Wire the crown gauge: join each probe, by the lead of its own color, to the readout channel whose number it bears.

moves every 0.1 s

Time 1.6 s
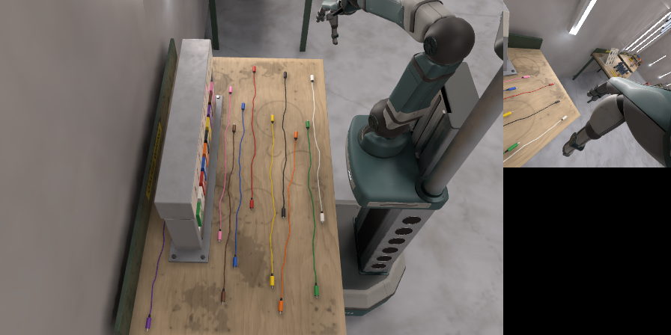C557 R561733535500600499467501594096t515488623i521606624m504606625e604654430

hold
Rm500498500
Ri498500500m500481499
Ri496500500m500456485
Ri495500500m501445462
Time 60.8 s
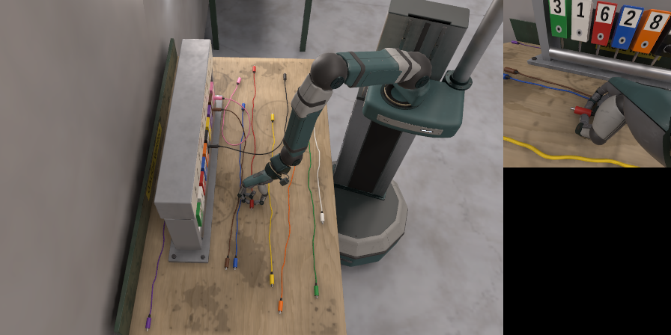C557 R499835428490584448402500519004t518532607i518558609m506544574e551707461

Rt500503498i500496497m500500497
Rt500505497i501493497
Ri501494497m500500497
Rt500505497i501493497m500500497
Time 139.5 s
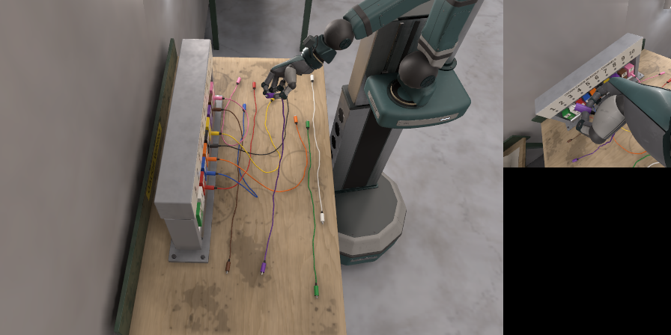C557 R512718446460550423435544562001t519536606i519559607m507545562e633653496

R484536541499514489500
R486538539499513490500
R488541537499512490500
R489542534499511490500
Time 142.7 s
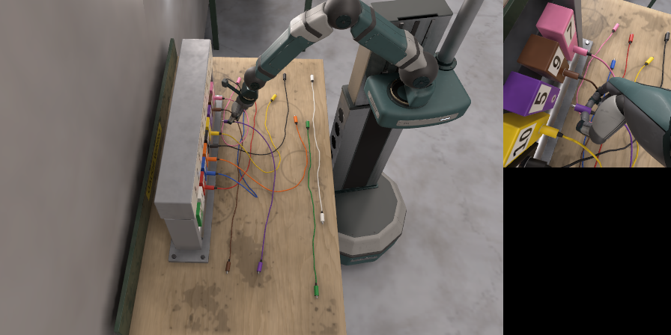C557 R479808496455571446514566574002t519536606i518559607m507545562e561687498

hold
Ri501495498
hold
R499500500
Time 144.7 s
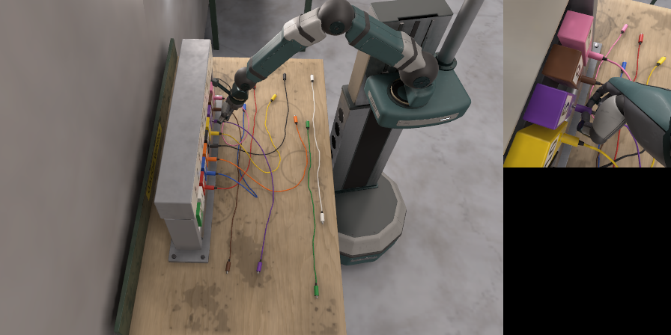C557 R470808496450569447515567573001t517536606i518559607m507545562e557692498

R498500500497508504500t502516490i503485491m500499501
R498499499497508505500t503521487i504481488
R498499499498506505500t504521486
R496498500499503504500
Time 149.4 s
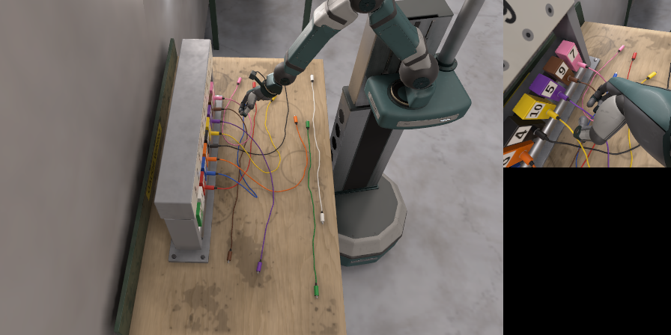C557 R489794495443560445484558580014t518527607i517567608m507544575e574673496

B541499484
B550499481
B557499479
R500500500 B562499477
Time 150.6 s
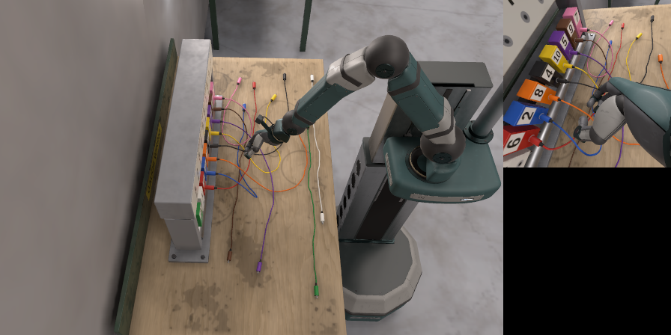C557 R494794451434561456499558582014t518527607i517567608m507544575e577673437

B513500496
hold
hold
hold
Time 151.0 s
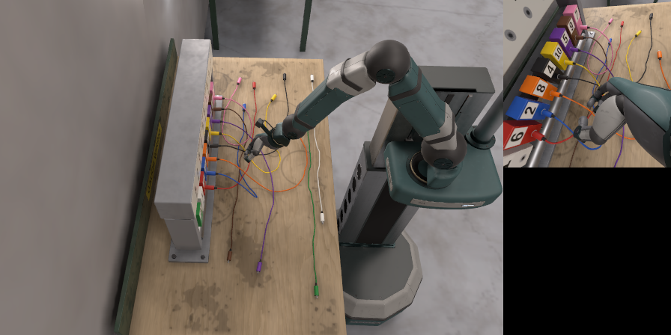C557 R493794449433561457499558582014t518527607i517567608m507544575e577673434

hold
hold
hold
R502502493502496500500
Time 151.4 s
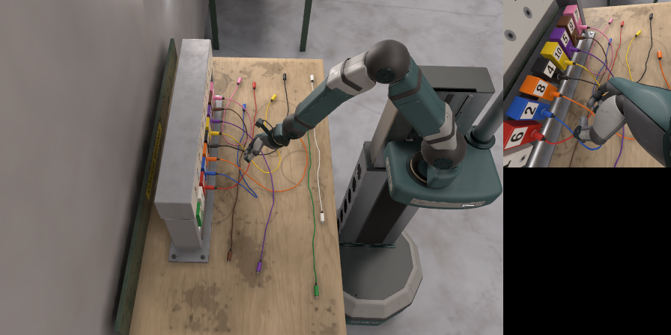C557 R493794449433561457500558582014t518527607i517567608m507544575e577673434

R503505484504492500500
R505507476506488500500
R506509470507485501500
R506510467508483501500
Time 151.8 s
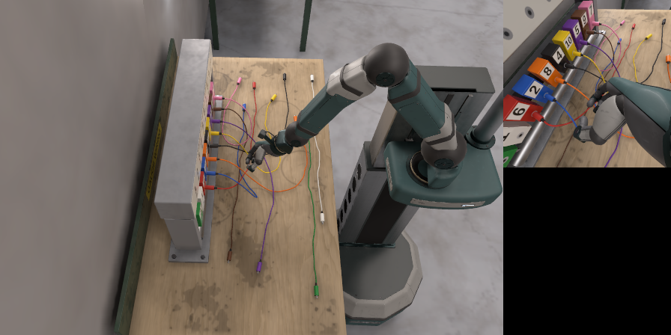C557 R496797440441564451485551585014t518527607i517567608m507544575e576673431

R506510466508482501500
R506509466508482501500
R506509466508483501500
R505509465508483502500
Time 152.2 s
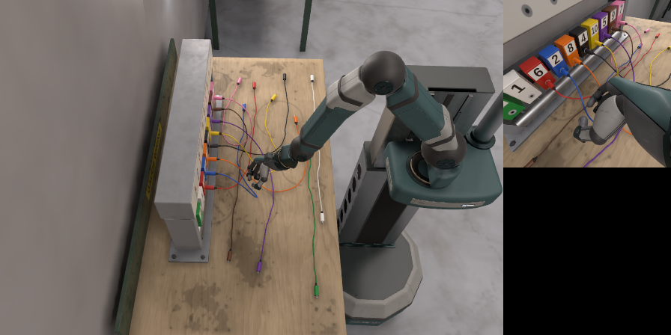C557 R499801426453570446463540584014t518527607i517567608m507544575e573675426

R505510465508482502500
R505510466508483502500
R505510466508483502500
R505509466508483502500
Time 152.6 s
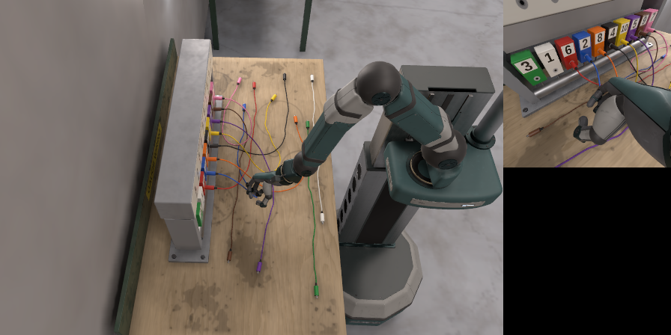C557 R501806412465575444441529576014t518527607i517567608m507544575e570677420

R505510466508483502500
R504511467508483503500
R503511467508483503500
R504512467508483503500
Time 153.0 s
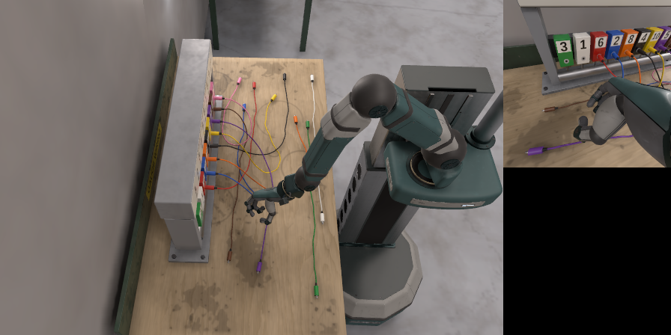C557 R504810399476581446423518561014t518527607i517567608m507544575e567681414

R504513467508483503500
R503515467508483504500
R503516468508484504500
R503516472507485504500
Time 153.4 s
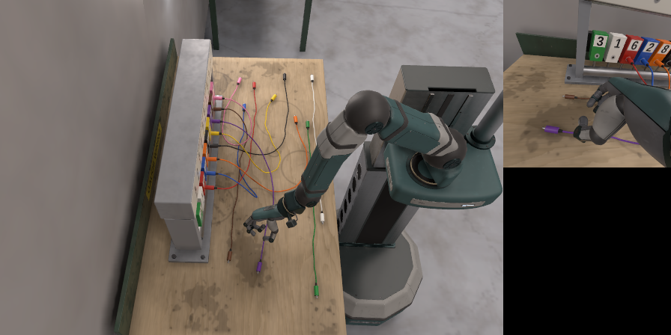C557 R505817386485586452409507542014t518527607i517567608m507544575e564686406

R503514477506488503500
R502510483504491502500
R501507487503494502500
R501505492502496502500
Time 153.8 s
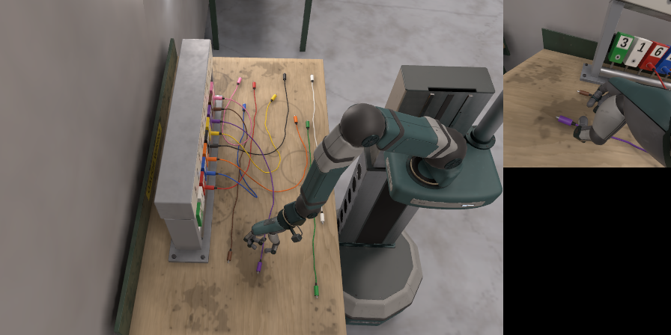C557 R506821379488589456404502530014t518527607i517567608m507544575e562691402

R500504494501497501500
R500502497
hold
R501500500500500500500
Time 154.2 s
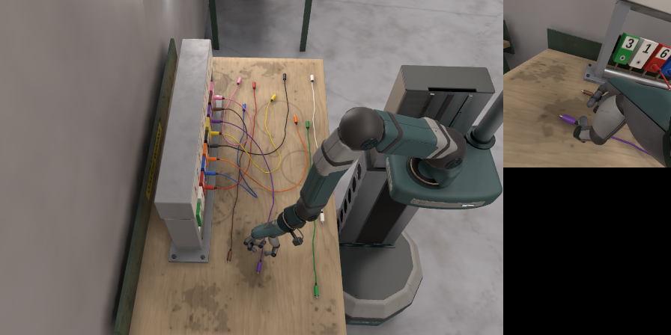C557 R506823377488589457403500526014t518527607i517567608m507544575e561692401

hold
R500502498
R498511491500498500500
R497521484501496500500
R497525485
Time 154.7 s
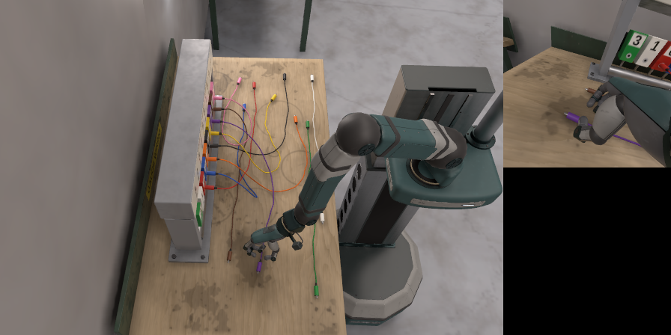C557 R506827373490590457403500523014t518527607i517567608m507544575e559696398

R499522491500498500500t500505500i501495500
R500516497
R500511499i501495500
R500507500i500495500
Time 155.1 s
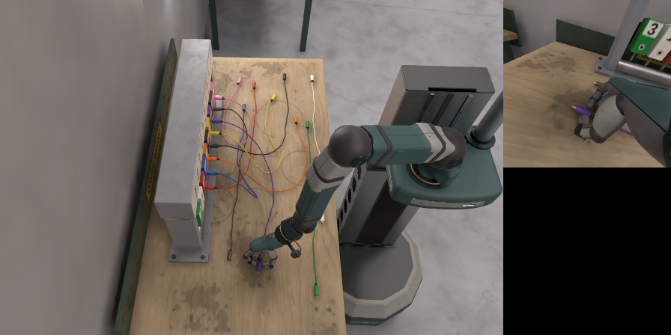C557 R505834371490590457402500521008t518531607i518563608m507544575e556703396

R500503500t500501500i500495500
R500502501t499502500i500495500
Rt499503500i500499500
Rt499500499i500499499m500500499
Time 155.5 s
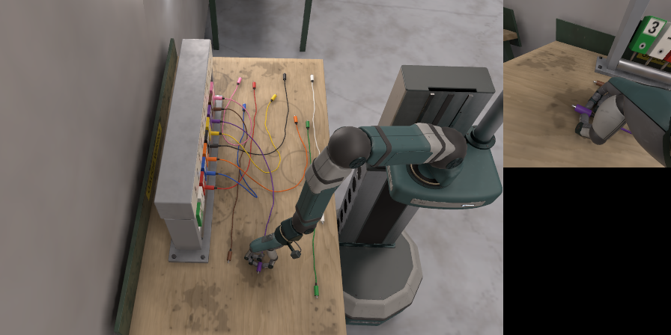C557 R505835371490590457402500522004t518532607i518558608m507544575e556704396

R500503500t500502498i501496498m500500497
Rt500505497i501494497
R500502501m500500497
Rt500505498i501494498m500500497
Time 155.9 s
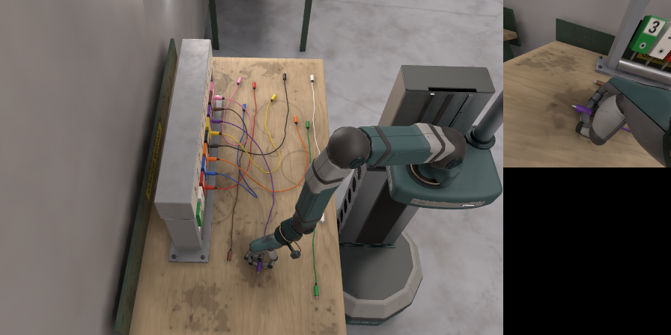C557 R505836371490590457402500522002t518534605i519557607m507544572e556704396

Rm500500497
Rt500506498i501493497m500500497
R501498500t500509496i502490495m500500497
R501494500t500510495m500500497
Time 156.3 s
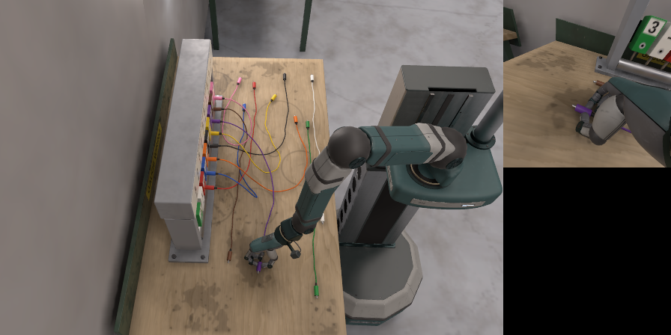C557 R505835371490590457402500522002t518534606i519557607m507544568e556703396

R500488500499501499500t501509496m500500497
R500482502499502499500t500505498i500493497m500500497
R499477507498504497500i500495498m500500497
R497473514497508496500m500501498
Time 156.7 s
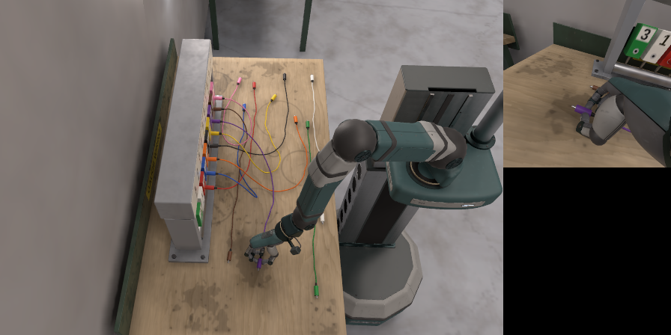C557 R505830372491589456403501524002t518534606i519557608m507544564e559697398

R495472524495512494500t501504498i501494497
R493472532494515494500
R493473536494516494500
R492475537494516494500
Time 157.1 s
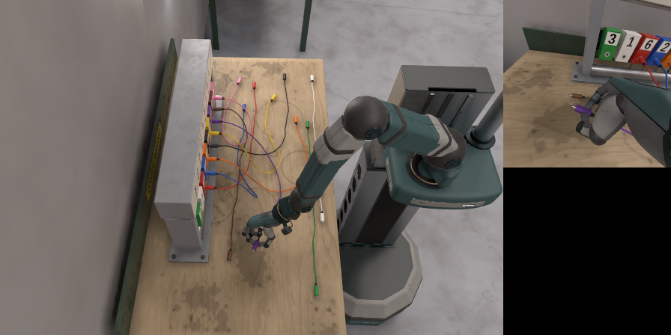C557 R502817384488586451411513543002t518534606i518557608m507545563e564686406

R492476538494517493500
R493477538494517494500
R493478538494517494500t500506497i501493496
R492478538495516495500t500505498i501494497
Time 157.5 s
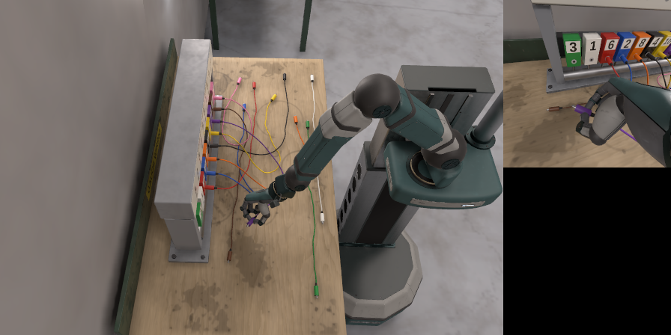C557 R500808397484583447424523560002t518534606i518557608m507545563e570678415

R492477538495516495500
R493478539494517495500
R493478539494517495500
R492477539494517495500
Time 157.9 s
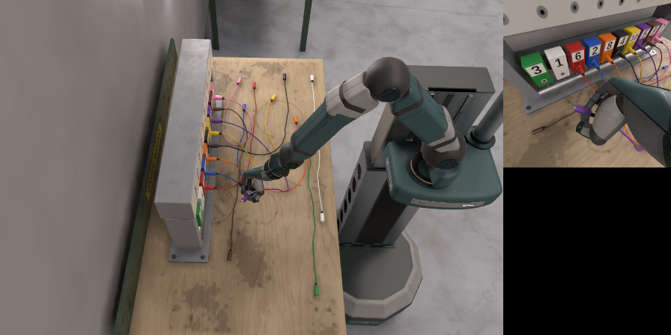C557 R496798413477580445443534574003t518534606i518557608m507545563e575673421

R492477539494517495500
R492477538494517496500
R491477537495516496500
R490476538495517496500
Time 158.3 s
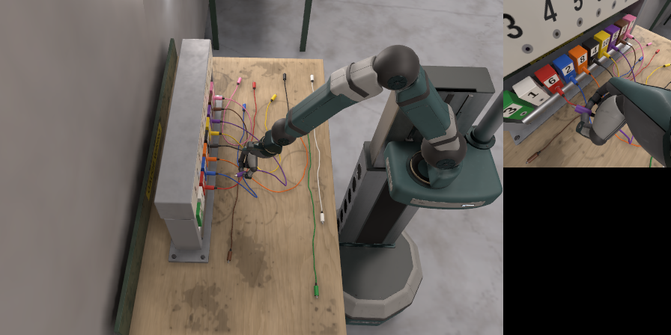C557 R492787430467577445468545583003t518534606i518557608m507545563e580669427

R489475539494517496500
R488474539494517496500
R484474538494517496500t501507497i501493496
R481475536494516496500t501508496i502491495
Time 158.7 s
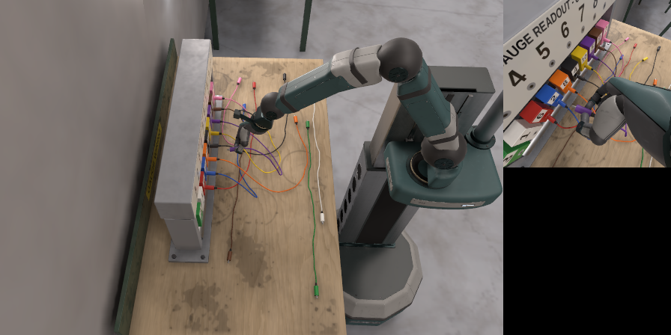C557 R487777444459575448490553584003t518534606i518557608m507545563e582669432

R478482527496512496500t501509496
R477489517497508497500t501510495i502490494
R480495508t502511494i502489493
R485498503
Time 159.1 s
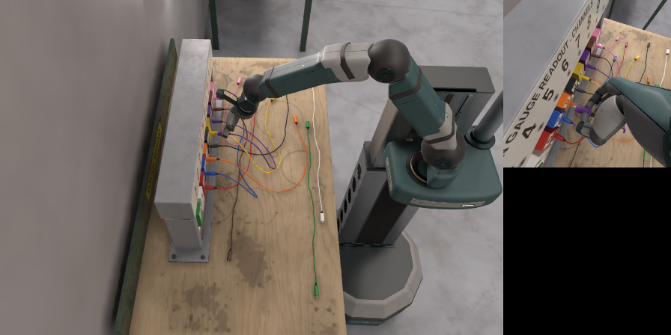C557 R477771454455574450506558581002t518534606i519557608m507545563e577673435

R492500500i502489494
Rt501507497i502492496
Rt500504499i501495498m500500499
Rt500504498
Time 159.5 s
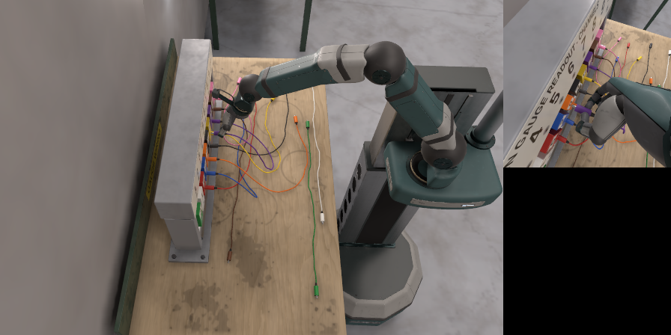C557 R474771454455574450506558581002t519534606i519557608m507545563e575675435

hold
hold
hold
R497500501500500498500
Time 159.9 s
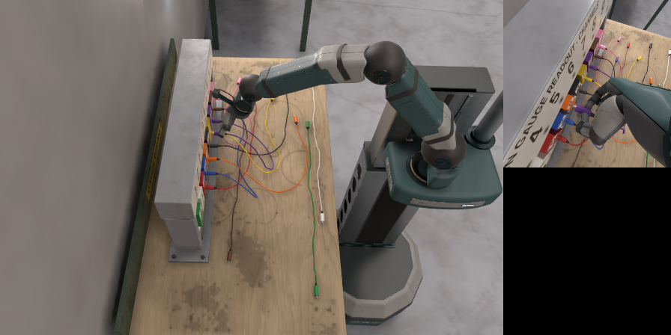C557 R475771454455574450505558581002t518534606i519557608m507545562e575674435

R494500502499500496500
R491501502
R489501501
R491500500500499500500
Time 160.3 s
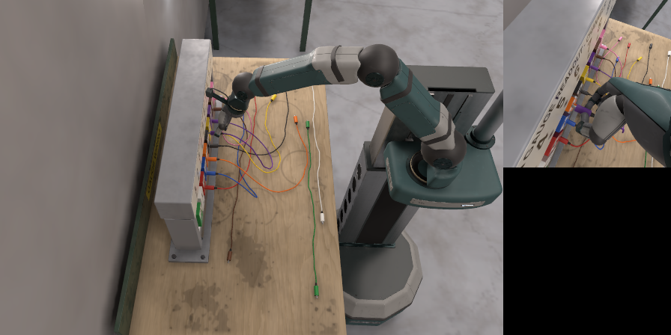C557 R471771455457575449507559581002t518534606i519557608m507545562e572678436

R493500500
R495499500
R496499500
R497500500
